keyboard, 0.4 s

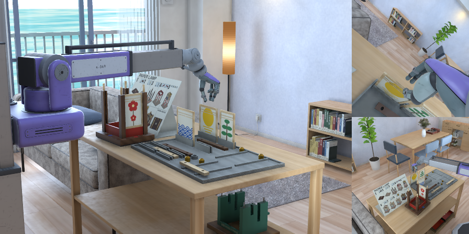R 148 416 2361, 0 100 0, 82 0 57, 20, tips 15 30 122, 24 65 123, 6 65 123, -9 31 78, -18 32 70. Base. Camera 1399, 0 21 98, 100 1 0

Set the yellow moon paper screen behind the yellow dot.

> f1 w1 q1 x1
